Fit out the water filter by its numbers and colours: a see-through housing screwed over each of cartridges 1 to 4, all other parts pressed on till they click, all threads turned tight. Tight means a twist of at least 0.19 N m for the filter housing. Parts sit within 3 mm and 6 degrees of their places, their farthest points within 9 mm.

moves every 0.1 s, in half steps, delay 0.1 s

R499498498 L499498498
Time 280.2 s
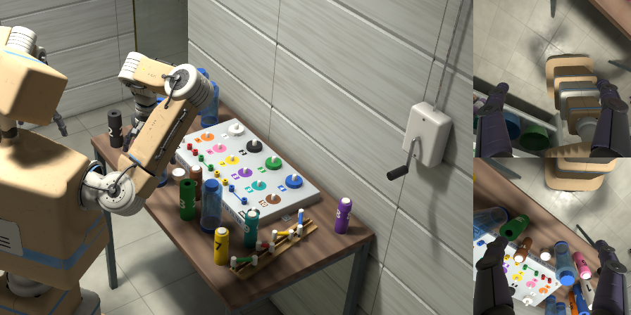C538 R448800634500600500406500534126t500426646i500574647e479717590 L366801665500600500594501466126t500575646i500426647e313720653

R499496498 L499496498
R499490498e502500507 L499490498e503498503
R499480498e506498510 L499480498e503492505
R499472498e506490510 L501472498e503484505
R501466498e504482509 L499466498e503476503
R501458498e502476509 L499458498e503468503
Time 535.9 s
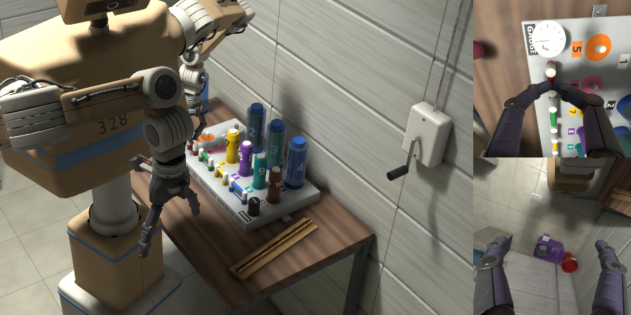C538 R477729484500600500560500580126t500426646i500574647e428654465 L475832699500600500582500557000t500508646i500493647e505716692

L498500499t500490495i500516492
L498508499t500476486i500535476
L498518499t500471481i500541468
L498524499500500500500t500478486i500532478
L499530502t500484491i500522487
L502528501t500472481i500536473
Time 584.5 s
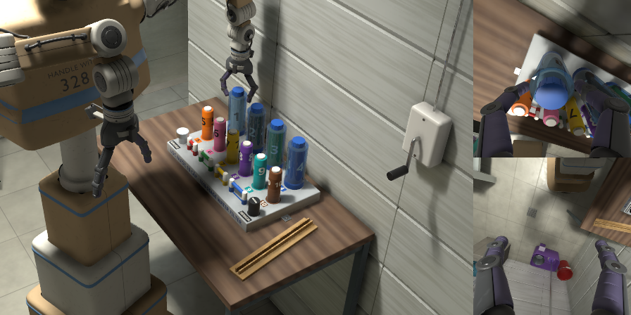C538 R449729525500600500560500580126t500426646i500574647e400654505 L511809729500600499594500466064t500541646i500459646e500683721

L498496501500382500500
L496496499500384500500
L496496499502384501500
L496496499502382501500e500502500
L498496499501382498500
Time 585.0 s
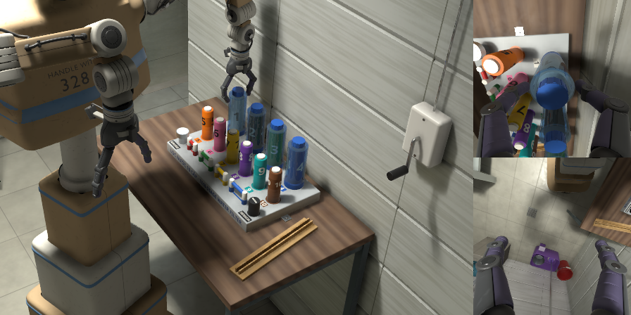C538 R449729525500600500560500580126t500426646i500574647e400654505 L511809729500600500577500564064t500541646i500459646e498683723

L498496499501382498500
L498496501500382500500
L496498501500382500500
L498498501501382498500
L496496499501384498500
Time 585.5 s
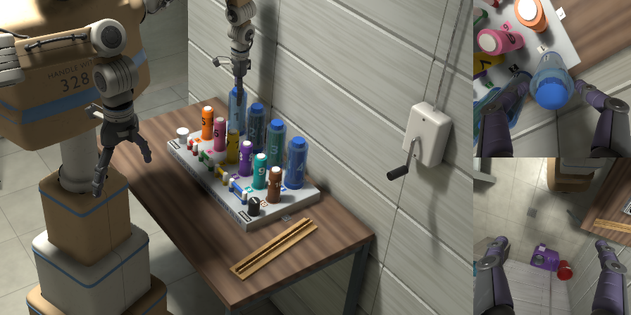C538 R449729525500600500560500580126t500426646i500574647e400654505 L511809729500600500482500598064t500541646i500459646e497684724

L496496499500382500500
L496496499498382499500
L498498501498380499500
L498498499501382498500
L496496499500382500500
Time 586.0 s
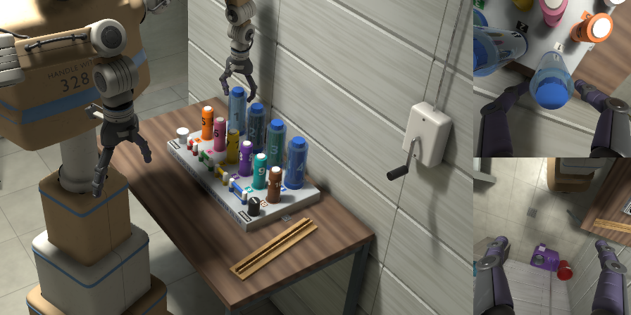C538 R449729525500600500560500580126t500426646i500574647e400654505 L511809729500600500406500535064t500541646i500459646e495684725

L496496499500382500500
L498496501500390500500
L498498499501428498500
hold
L496496499500496500500
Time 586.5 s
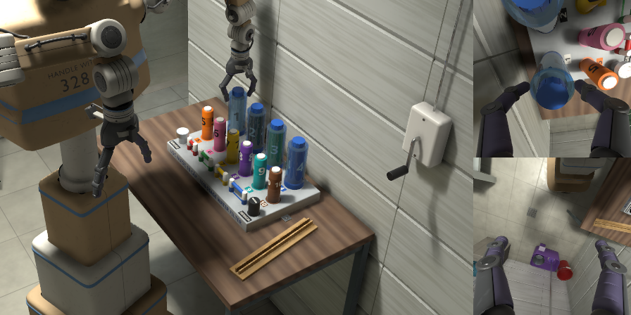C538 R449729525500600500560500580126t500426646i500574647e400654505 L511809729500600500412500453064t500541646i500459646e494684726

hold
hold
L498496501500504500500t500495500i500505500
L498498501500516500500
L498498499500554500500t500495500i500505500
L498498499500592500500t500495499i500507499
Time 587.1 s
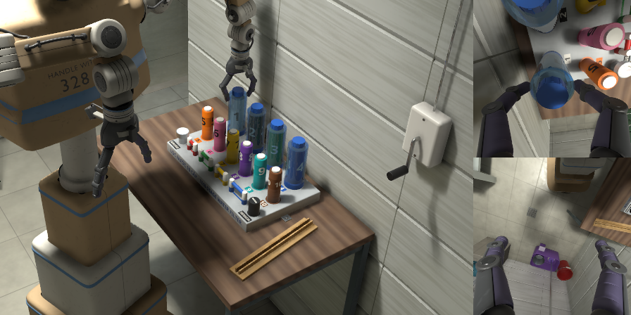C538 R449729525500600500560500580126t500426646i500574647e400654505 L511809729499600500410499457059t500538646i500462646e494684726

L498496499500612500500t500484497i500523495
L498496499500618500500t500474493i500537488
L496496499500620500500t500472492i500540486
L496498499500620500500t500471492
L496496499500618500500t500474493i500537488
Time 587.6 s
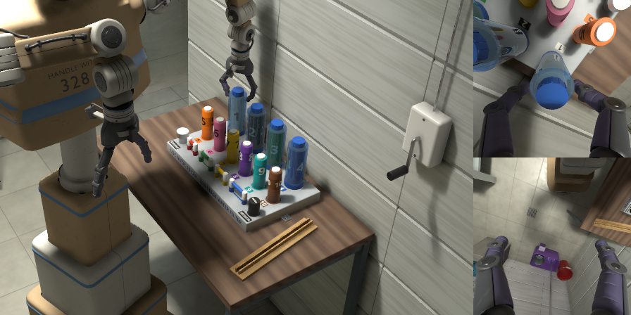C538 R449729525500600500560500580126t500426646i500574647e400654505 L511809729500600500412500547055t500536645i500464646e495684725

L496496499500618500500t500476494i500534490
L496498499500620500500t500478495i500532491
L496496499500618500500t500479495i500531492
L496496499500618500500t500480495i500530492
L496498499500618500500i500529492
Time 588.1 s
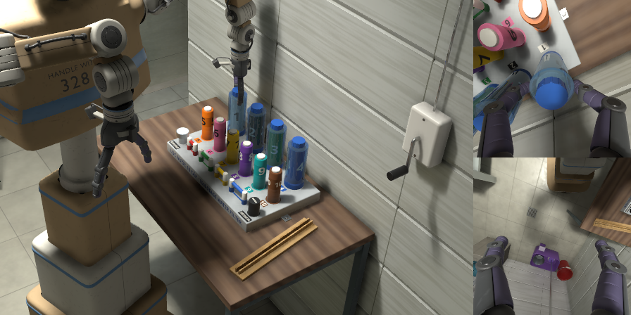C538 R449729525500600500560500580126t500426646i500574647e400654505 L511809729500600500496500600055t500536646i500464646e497684724

L496498499500616500500t500480496
L496496499500620500500
L496498499500618500500
L496498499500618500500
L496498501500620500500e514500487
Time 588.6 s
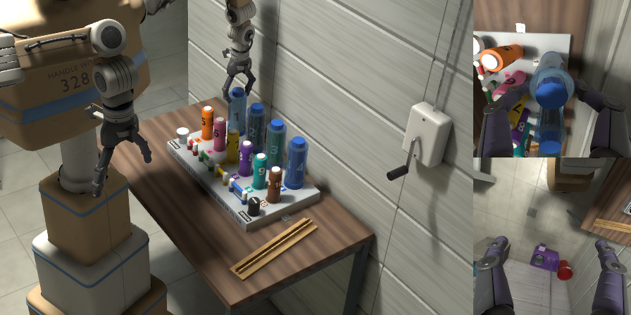C538 R449729525500600500560500580126t500426646i500574647e400654505 L511810729500600500584500554055t500536646i500464646e498684723

L496498501500616500500
L496498501502618501500t500481496i500528493
L498498499500618500500
L498498499500618500500
L498498499500618500500
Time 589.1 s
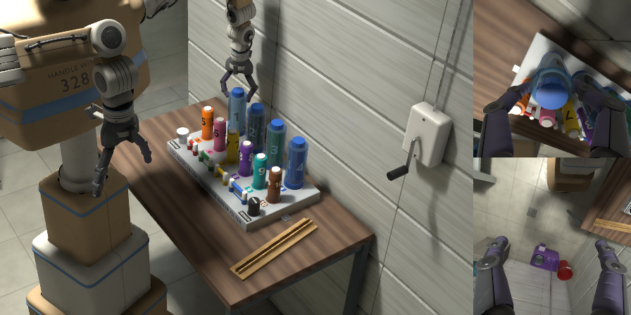C538 R449730525500600500560500580126t500426646i500574647e400654505 L511810729500600500589500454055t500536646i500464646e501684720

L498498499500618500500
L498498499500620500500
L498498499500618500500
L498498499500618500500
L498498499500618500500
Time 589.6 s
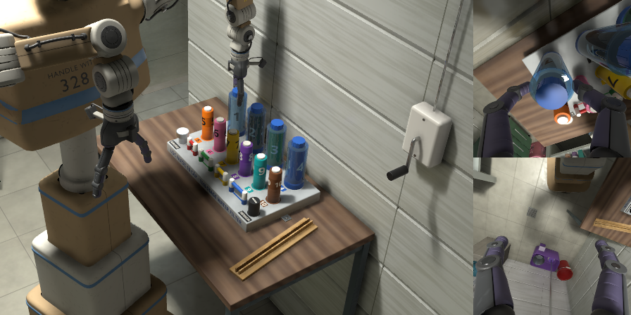C538 R449729525500600500560500580126t500426646i500574647e400654505 L511810729500600500505500400055t500536646i500464646e503684718

L499498498500610500500
L499498498500574500500
Li500527493
hold
hold
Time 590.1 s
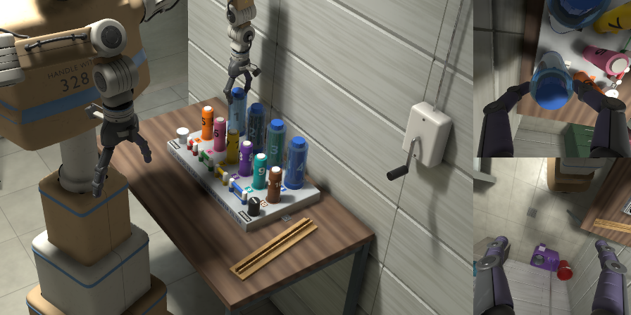C538 R449729525500600500560500580126t500426646i500574647e400654505 L511810729499600500436500423055t500536646i500464646e505684716

L499496498500496500500t500491499i500514498
L499496498500484500500t500501500i500501500
L499496498501446498500t500502500i500498500
L499496498501406498500t500504500i500496500
L496496501500384500500
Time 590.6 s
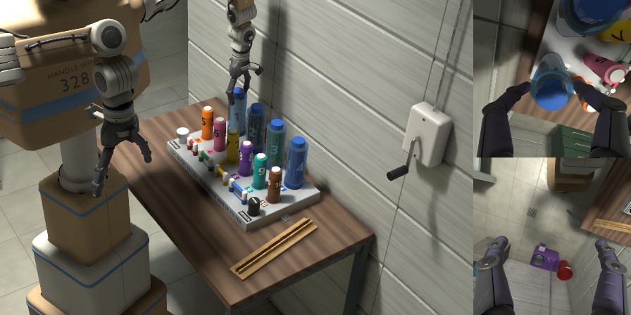C538 R449730525500600500560500580126t500426646i500574647e400654505 L512810729500600500457500410060t500538646i500461647e505684716

L496496501500382500500
L496496501501380498500t500501500
L496496501501382498500t500501500
L496496501500382500500
L496498499500388500500
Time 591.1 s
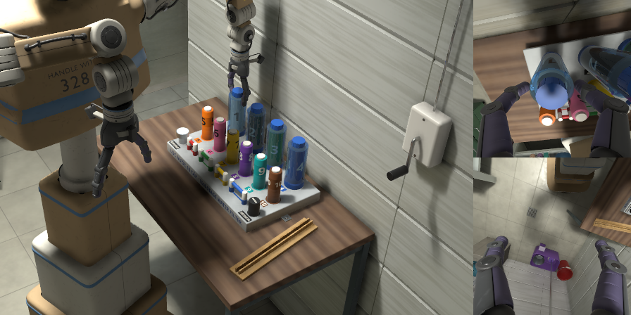C538 R449729525500600500560500580126t500426646i500574647e400654505 L511810729500600500556500417065t500541646i500459647e501684720

L496498499500426500500
hold
hold
hold
L498496501500504500500t500495500i500505500
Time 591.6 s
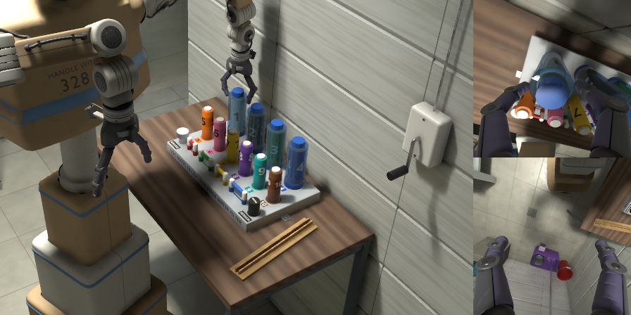C538 R449729525500600500560500580126t500426646i500574647e400654505 L511810729500600499585500448065t500541646i500459647e500684721

L498496501500516500500
L498496499500552500500t500495500i500505500
L496496499500590500500t500495499i500508499
L496498499500610500500t500484497i500524495e514504487
L496498499500614500500t500474493i500538488
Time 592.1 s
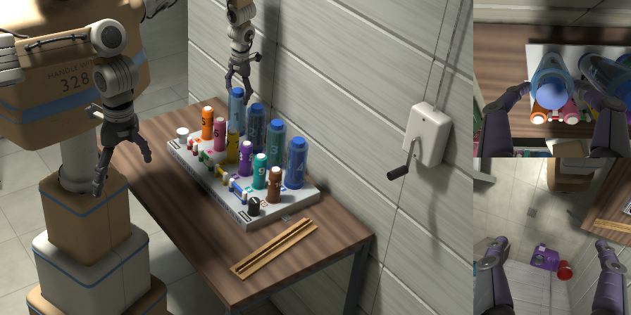C538 R449729525500600500560500580126t500426646i500574647e400654505 L511810729500600500555500417057t500537646i500463647e501684720

L498496499500616500500t500472492i500540486
L498496499500618500500
L498496499500616500500t500475493i500536488
L496496499500610500500t500477494i500533490
L489498501499574502500t500479495i500531491
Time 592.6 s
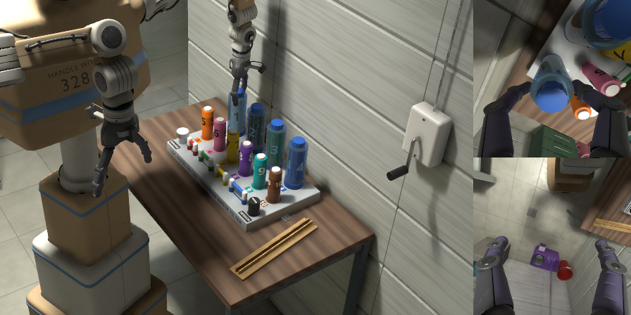C538 R450730525500600500560500580126t500426646i500574647e400654505 L512810729499600500460500408055t500536646i500464646e504684717

Lt500480495i500529492
hold
Lt500481496
Lt500485497i500522495
L504496495t500495499i500508499
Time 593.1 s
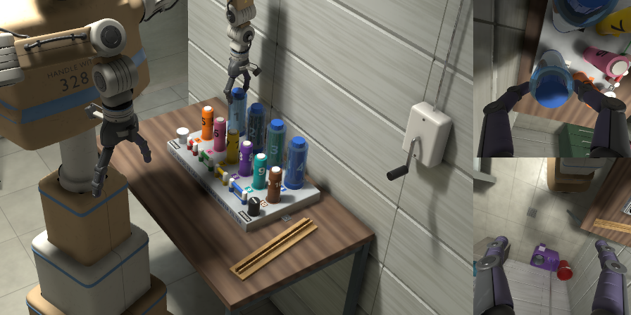C538 R449729525500600500560500580126t500426646i500574647e400654505 L510810730499600500442500419055t500536646i500464646e505684716

L504488495t500501500i500499500
L504448495t500503500i500497500
L499406496t500504500i500496500
L496388499t500509500i500492500
L494404500t500507500i500494500
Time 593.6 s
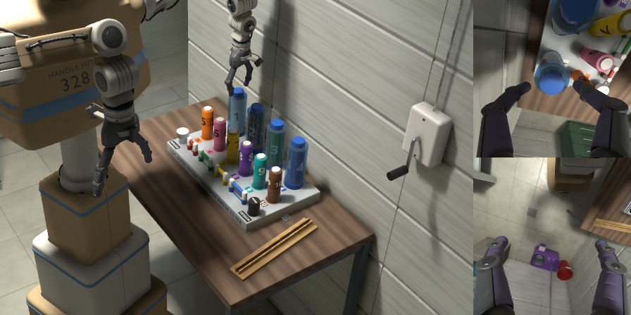C538 R450730525500600500560500580126t500426646i500574647e400654505 L511798729499600500440500420063t500540646i500460646e507676711

L496442501
L497478503
L498496501
hold
hold
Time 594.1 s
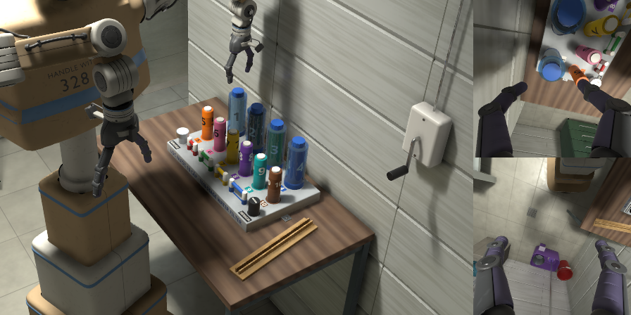C538 R449729525500600500560500580126t500426646i500574647e400654505 L511788729499600500440499420074t500546646i500455646e507666706

hold
hold
hold
hold
hold
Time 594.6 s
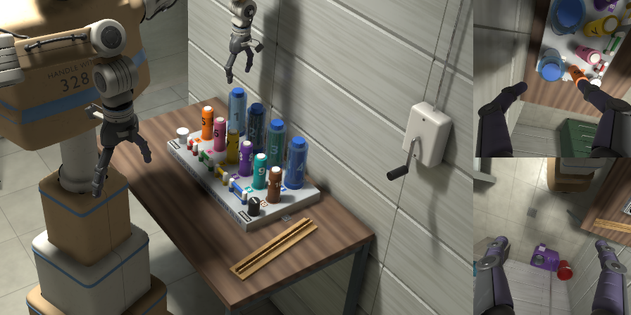C538 R449729525500600500560500580126t500426646i500574647e400654505 L511788729499600500440499420074t500546646i500455646e507666706

hold
hold
hold
hold
hold
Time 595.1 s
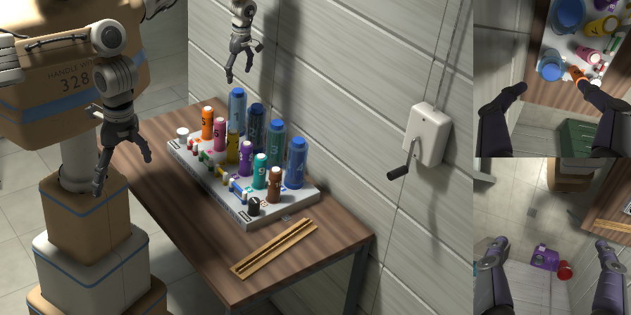C538 R449729525500600500560500580126t500426646i500574647e400654505 L511788729499600500440499420074t500546646i500455646e507666706

done
